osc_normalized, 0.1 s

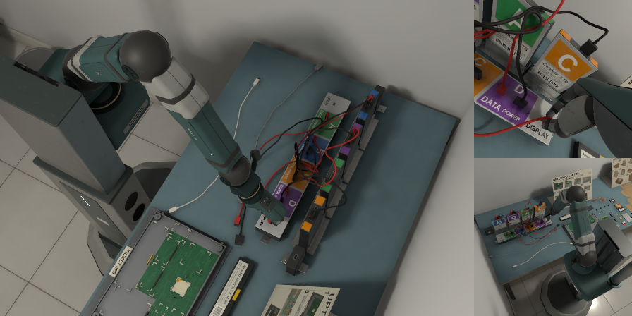R 26 -522 68, 2 13 -99, -10 -99 -14, 0, tips 15 38 124, 16 57 125, 7 46 63. Base. Camera -406 -781 1431, 35 28 -89, 49 -87 -7

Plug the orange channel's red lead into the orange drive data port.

[0.000, 0.000, 0.000, 0.000, 0.000, 0.000, 1.00, 0.000, 0.000, 0.000, 0.000, 0.000, 0.000, 0.000, 0.000, 0.000, 0.000, 0.000, 0.000]
